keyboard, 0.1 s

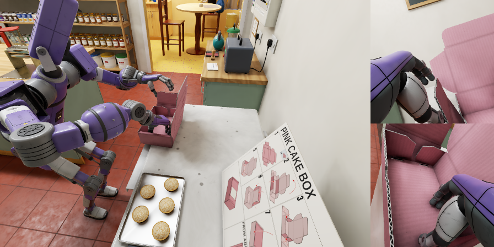R -116 576 627, 1 100 0, 76 -1 64, 59, tips 15 10 124, 21 84 125, 4 84 125, -12 87 122. L -107 473 830, 59 69 -41, -76 65 1, 63, tips 14 -8 124, 21 -86 125, 4 -86 125, -12 -86 122. Base. Camera 593, 0 63 78, 100 0 0

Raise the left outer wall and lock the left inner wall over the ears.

R> z2 L> d1 f12 s6 i1 e2 l1 x1
